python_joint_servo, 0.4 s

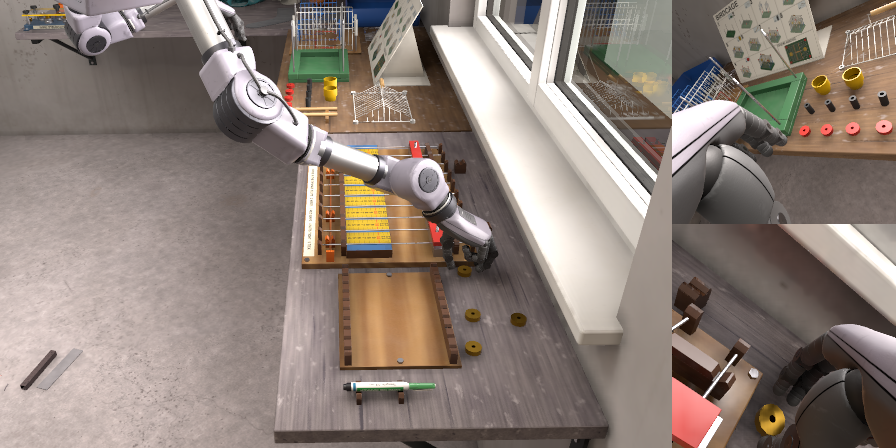R joints -12 45 64 27 -27 39, 336 -695 15, 0 0 -100, 77 -64 0, 37, tips 15 21 125, 23 73 126, 5 73 126, -11 40 66, -27 38 60. L joints 1 27 112 23 -75 10, 487 386 190, 0 0 -100, -100 0 0, 96, tips 15 12 123, 26 -105 124, 5 -106 125, -16 -106 122, -40 -102 103. Torso joints 571. Base. Camera -499 -1305 743, 54 65 -53, 76 -65 -1
right.servo_j([-0.211, 0.785, 1.117, 0.469, -0.475, 0.672])
right.gripper.move(0.037)
right.move_thumb(0.015, 0.021, 0.125)
right.move_index(0.023, 0.073, 0.126)
right.move_middle(0.005, 0.073, 0.126)
right.move_ring(-0.011, 0.040, 0.066)
right.move_little(-0.027, 0.038, 0.060)
left.servo_j([0.026, 0.471, 1.956, 0.393, -1.302, 0.175])
left.gripper.move(0.096)
left.move_thumb(0.015, 0.012, 0.123)
left.move_index(0.026, -0.105, 0.124)
left.move_middle(0.005, -0.106, 0.125)
left.move_ring(-0.016, -0.106, 0.122)
left.move_little(-0.040, -0.102, 0.103)
torso.move(0.571)
base.move(0.000, 0.000, 0.000)

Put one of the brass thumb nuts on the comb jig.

right.servo_j([-0.166, 0.750, 1.050, 0.472, -0.449, 0.618])
right.gripper.move(0.038)
right.move_index(0.023, 0.074, 0.126)
right.move_ring(-0.011, 0.040, 0.065)
right.move_little(-0.027, 0.038, 0.059)
left.servo_j([0.026, 0.472, 1.956, 0.394, -1.302, 0.175])
